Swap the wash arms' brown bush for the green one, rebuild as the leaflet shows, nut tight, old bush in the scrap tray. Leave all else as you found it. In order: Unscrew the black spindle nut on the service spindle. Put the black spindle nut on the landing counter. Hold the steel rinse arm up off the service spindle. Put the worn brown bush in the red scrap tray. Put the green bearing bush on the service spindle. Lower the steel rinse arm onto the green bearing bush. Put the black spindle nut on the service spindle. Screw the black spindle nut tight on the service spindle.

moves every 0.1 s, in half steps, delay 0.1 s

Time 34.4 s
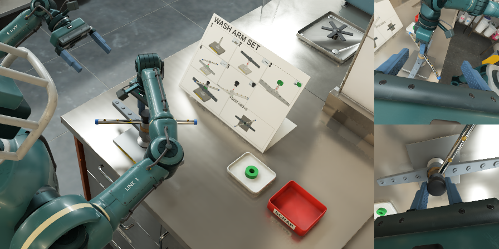C548 R487764490500600500414500552034e501718416 L449725505572540444442493419110e354741503

R500498500502396500500e502492498
R500498498502396500500
R500498498502396500500
R500498498502396500500
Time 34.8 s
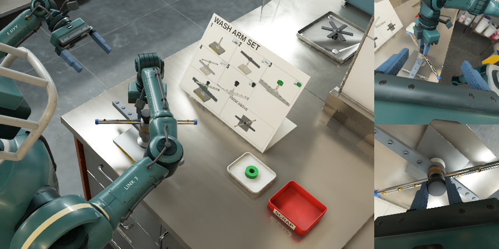C548 R487764490500600500403500476034e502717416 L449725505572540444442493419110e354741503

R500498498502396500500e505490497
R500498500502396500500
R500498498502396500500
R500498498502396498500
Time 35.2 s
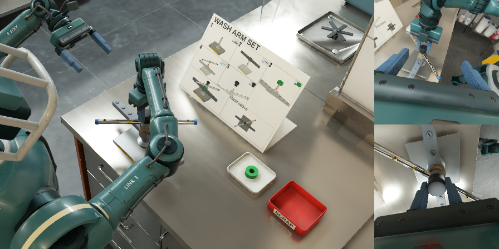C548 R487764490500600499449499414034e502715416 L449725505572540444442493419110e354741503

R500498498504396499500
R500498500504396499500e505492495
R500498500504398499500
R500498500506398501500
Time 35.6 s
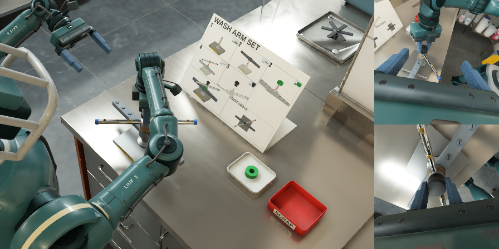C548 R487764490500600498524498403034e501714416 L449725505572540444442493419110e354741503

R500498500506396501500
R500498500506396501500
R500498500506396503500e509492494
R500498500504396503500
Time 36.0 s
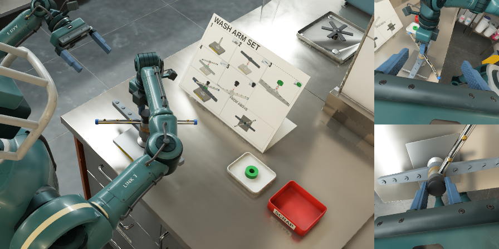C548 R487764490501600499580498440034e501714416 L449725505572540444442493419110e354741503

R500498500504404503500
R500498500503440505500
R500498500501478504500
hold
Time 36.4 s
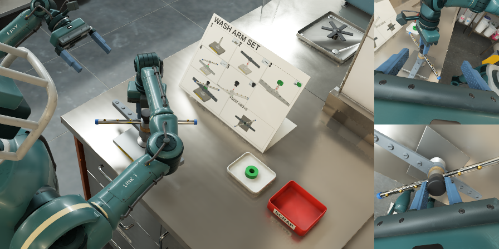C548 R487764490501600500600499501034e502713416 L449725505572540444442493419110e354741503

hold
R500498500501500504510
hold
hold
